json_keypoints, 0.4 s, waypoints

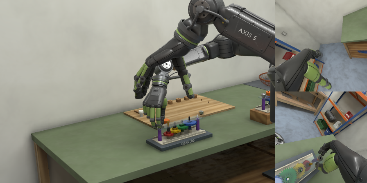R 512 -77 941, 0 0 -100, 6 100 0, 31, tips 15 24 124, 23 70 125, 6 69 125, -10 40 66, -21 39 60. L 313 475 1224, 0 0 -100, -100 0 0, 96, tips 15 12 123, 21 -106 124, 4 -106 125, -13 -107 122, -28 -104 102. Base. Camera 6 1472 1517, 34 -90 -26, -94 -34 -6
{"right": {"points": [511.9, -77.1, 1060.9, 510.4, -102.1, 940.8, 513.3, -51.2, 941.0], "thumb": [15.3, 23.5, 124.2], "index": [23.3, 69.7, 125.0], "middle": [6.4, 69.4, 125.1], "ring": [-9.9, 40.4, 65.9], "little": [-21.5, 39.2, 59.6]}, "left": {"points": [312.6, 475.5, 1343.9, 254.5, 475.3, 1224.0, 370.5, 475.4, 1223.9], "thumb": [15.0, 12.0, 123.1], "index": [21.1, -105.6, 124.2], "middle": [4.0, -106.2, 125.3], "ring": [-12.6, -106.9, 121.5], "little": [-28.2, -104.4, 102.2]}, "base": [0.0, 0.0, 0.000]}

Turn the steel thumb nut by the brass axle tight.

{"right": {"points": [513.8, -76.7, 1060.0, 512.6, -98.0, 939.9, 515.1, -54.5, 940.1], "thumb": [15.3, 27.5, 124.2], "index": [23.3, 65.7, 125.0], "middle": [6.4, 64.4, 125.1], "ring": [-10.0, 40.3, 65.0], "little": [-20.8, 39.3, 59.1]}, "left": {"points": [312.9, 475.7, 1343.8, 254.8, 475.4, 1223.9, 370.8, 475.4, 1223.7]}, "base": [0.0, -0.1, -0.001]}
